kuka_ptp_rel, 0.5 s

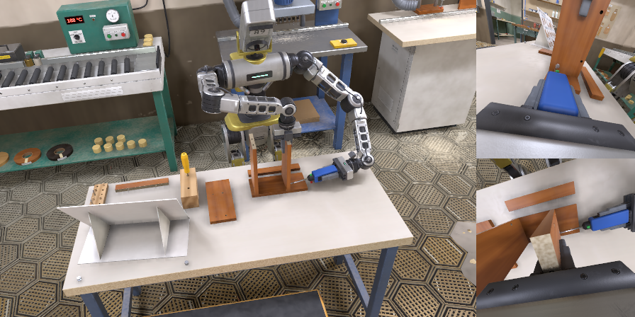R joints 100 8 -103 95 -81 78 -89, 388 31 199, 0 -1 -100, 12 99 -1, 16. L joints 39 44 -72 55 -19 78 -125, 425 186 51, -1 -99 -11, -100 1 0, 42. Torso joints 463. Base. Camera 1637 -406 1194, -78 14 -62, 23 97 -7

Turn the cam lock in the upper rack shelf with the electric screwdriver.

R: PTP_REL {A1 1.14, A2 0.27, A3 1.04, A4 0.45, A5 1.02, A6 1.10, A7 0.12}
R: GRIP(0.0)
L: PTP_REL {A1 1.28, A2 -0.75, A3 0.79, A4 -10.12, A5 -0.47, A6 9.16, A7 -1.51}
L: GRIP(31.7)
SET_base({forward 0.1, left -0.2, turn_left -0.05})
